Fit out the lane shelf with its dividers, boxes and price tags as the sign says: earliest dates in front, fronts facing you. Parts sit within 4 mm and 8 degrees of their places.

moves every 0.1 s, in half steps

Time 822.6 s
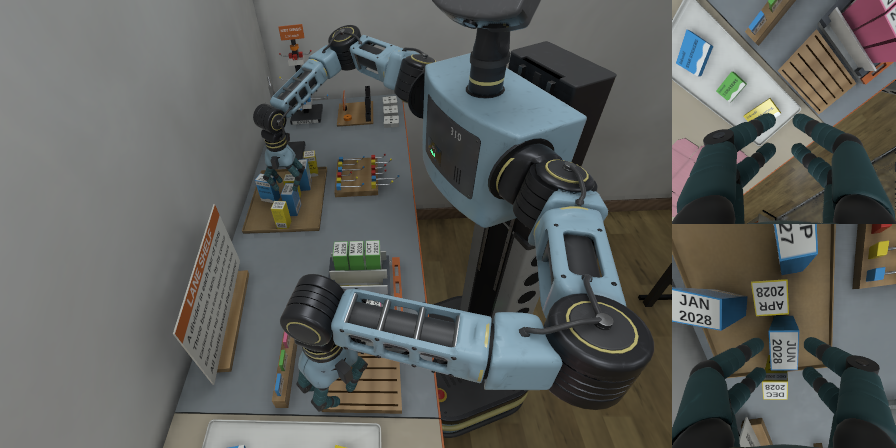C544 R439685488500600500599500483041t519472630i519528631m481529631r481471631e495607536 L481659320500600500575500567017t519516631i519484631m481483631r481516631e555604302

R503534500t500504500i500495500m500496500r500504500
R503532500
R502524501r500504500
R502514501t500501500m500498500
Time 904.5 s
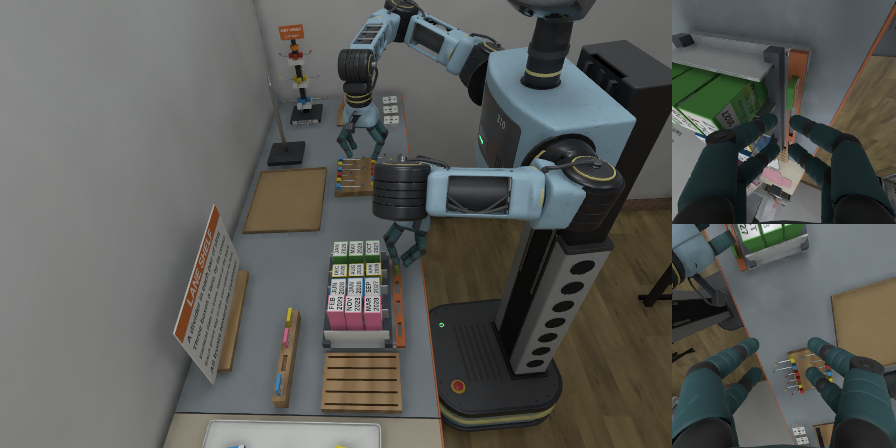C544 R500645465500600500405501532049t519467631i519532631m481532631r481467631e530592535 L517688411466583455594535494012t518513629i519485631m481487631r481514630e514605375

L455400469500500494500t501503501i500498500m500496500
L426414458498500493500t501503501m500497500r500502500
L402438448498500490500i500499500
L385460441499500489500r500501500
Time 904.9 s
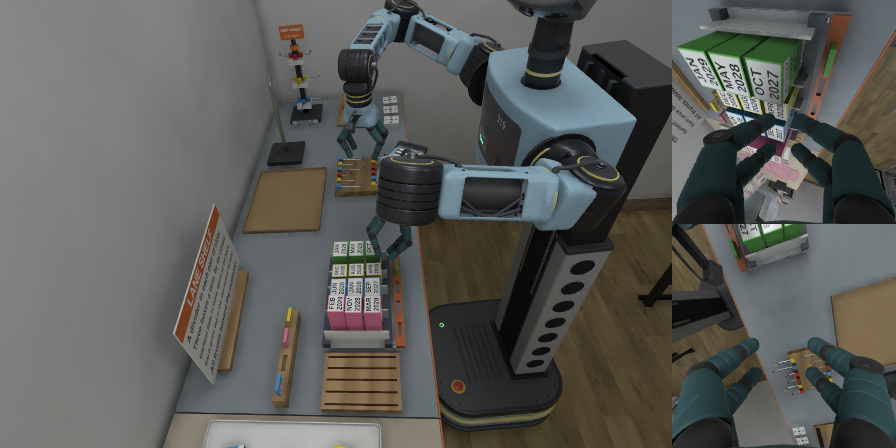C544 R500645465500600500405500532049t519467631i519532631m481532631r481467631e530592535 L505676405470584454595530494017t519516631i519483631m481483631r481516631e516595363

L376478436499500489500
L372490435499500489500
L370496433499500489500
L370500433499500489500
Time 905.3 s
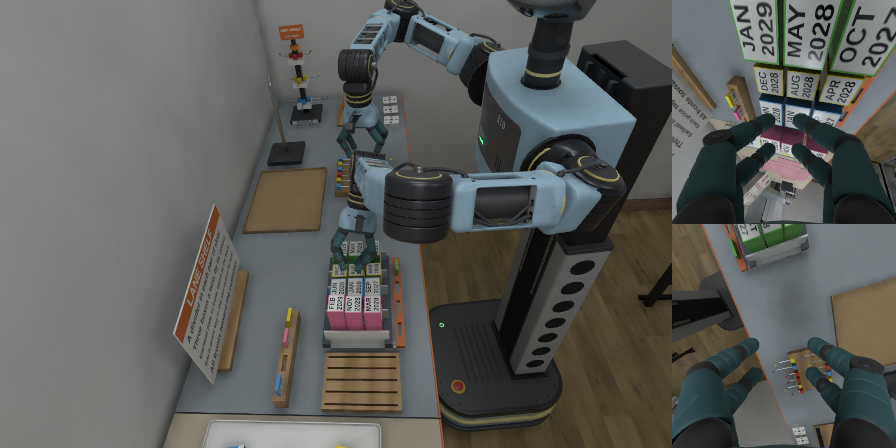C544 R500645465500600500405500532049t519467631i519532631m481532631r481467631e530592535 L485674395477586454597523494017t519517631i519483631m481483631r481516631e518595354

L370508433499500489500
L373518436499502492500
L377536437499502492500
L385552441499502492500
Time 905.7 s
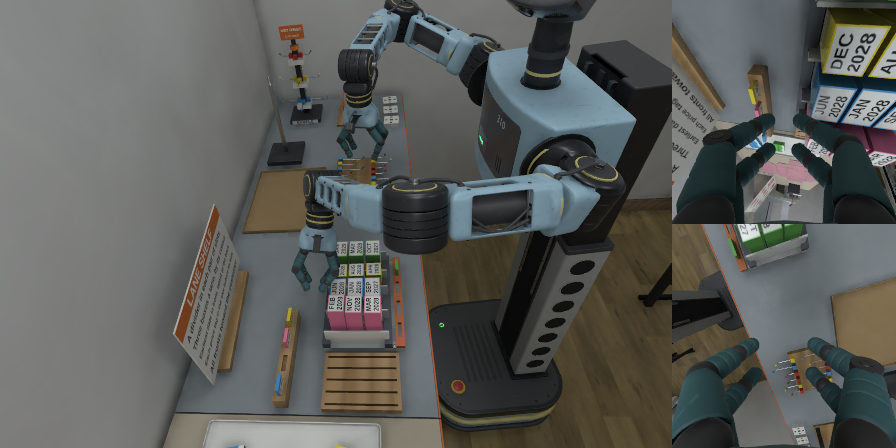C544 R500645465500600500405500532049t519467631i519532631m481532631r481467631e530592535 L465677385483587454598517494017t519517631i519483631m481483631r481516631e517599353

L395566447499500492500
L408570453500500494500
L432560466500502497500
L457546476
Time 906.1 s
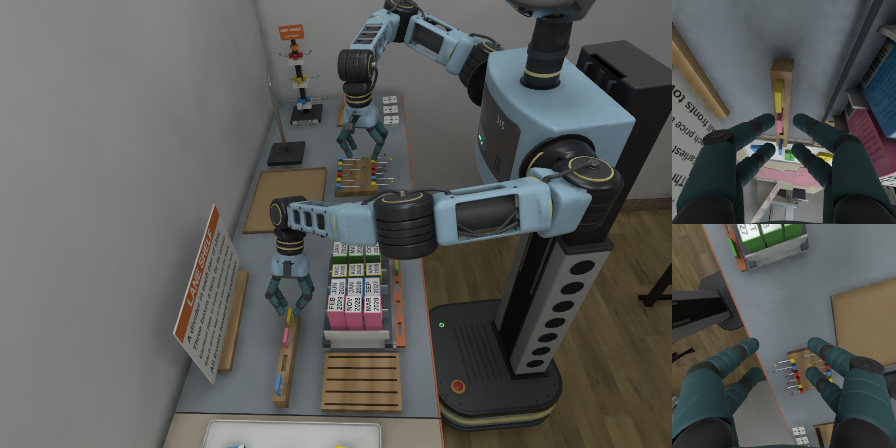C544 R500645465500600500405500532049t519467631i519532631m481532631r481467631e530592535 L450687378487588454599512495017t519517631i519483631m481483631r481516631e515609359

L478528489
hold
hold
L501500498500500500500
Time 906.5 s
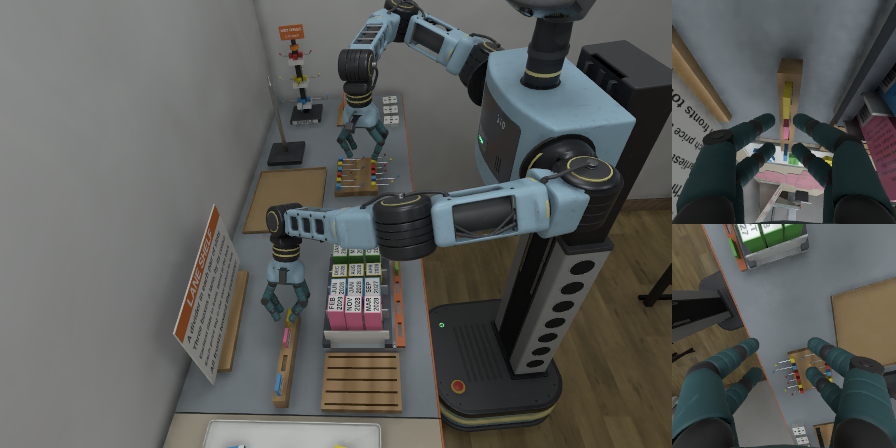C544 R500645465500600500405500532049t519467631i519532631m481532631r481467631e530592535 L448690377486588454599513494017t519517631i519483631m481483631r481516631e514612361

hold
hold
hold
L503506500
L504514501
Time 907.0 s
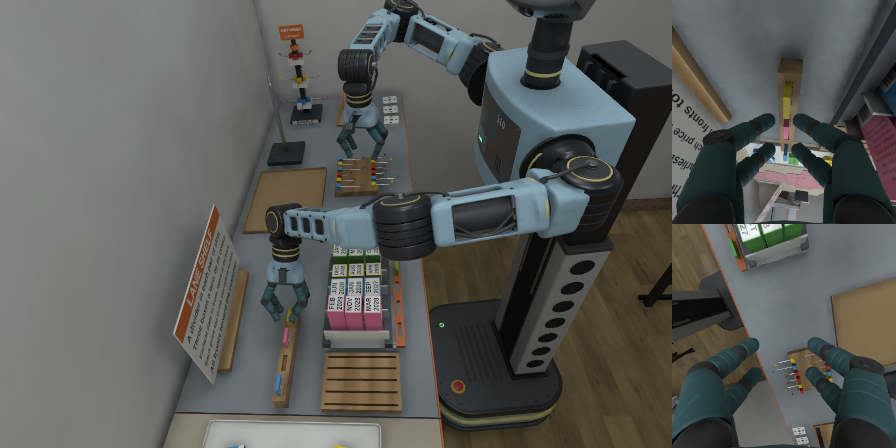C544 R500645465500600500405500532049t519467631i519532631m481532631r481467631e530592535 L448690377487588454599512494017t519517631i519483631m481483631r481516631e514613362

L504526501
L503534500500498500500t500496500i500505500m500505500r500496500
L504532498
L503522500t500496500r500496500
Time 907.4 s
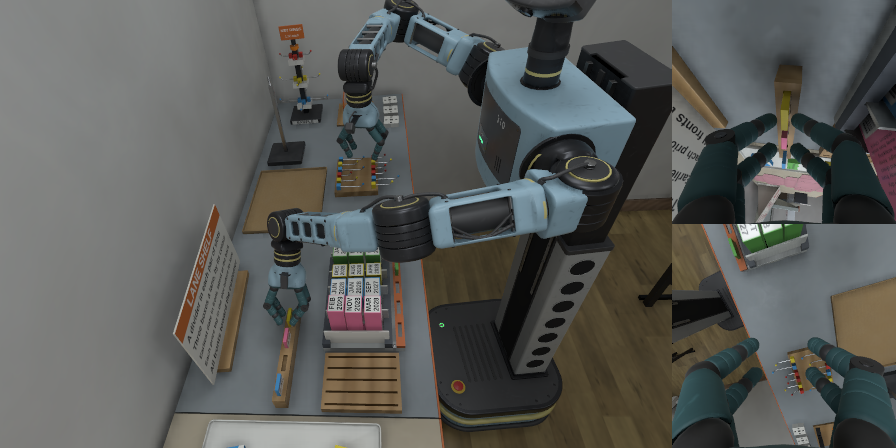C544 R500645465500600500405500532049t519467631i519532631m481532631r481467631e530592535 L448695377487588454599512495012t519514631i519486631m481486631r481514631e514616363

L503512500t500496500i500505500m500505500r500496500
L503506500t500496500i500505500m500505500r500496500
Lt500496500i500505500m500505500r500496500
Lt500501500i500499500m500505500r500496500
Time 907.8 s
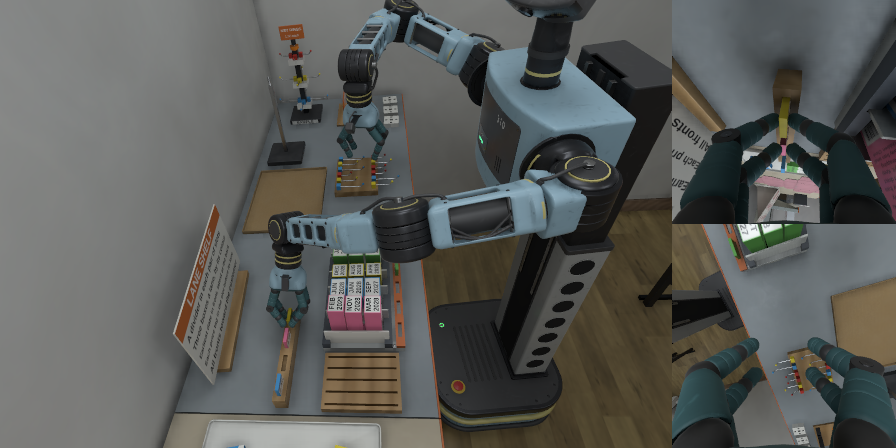C544 R500645465500600500405500532049t519467631i519532631m481532631r481467631e530592535 L448696377487588454599512495005t519511631i519489632m481491631r481510631e514617364

Lm500505500r500496500
Li500500499r500496500
Lt500494498i500510496m500507496r500494497
Lt500484493i500524488m500520487r500480488
